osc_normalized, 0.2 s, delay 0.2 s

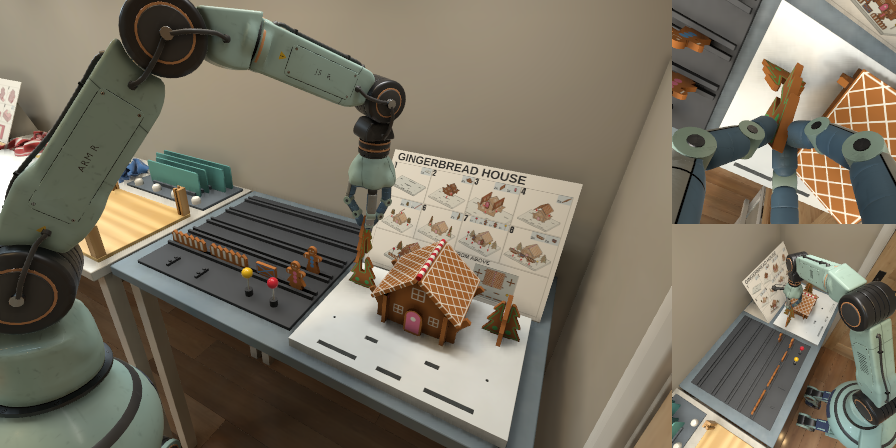R 408 -347 189, 1 3 -100, -13 -99 -3, 4, tips 0 -14 146, 7 5 144, -7 5 144. Base. Camera -267 -554 573, 81 33 -49, 39 -92 1

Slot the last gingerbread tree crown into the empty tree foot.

[0.000, 0.002, -0.084, 0.000, 0.000, 0.000, 1.00, 0.000, 0.000, 0.000, 0.000, 0.000, 0.000, 0.000, 0.000, 0.000, 0.000, 0.000, 0.000]
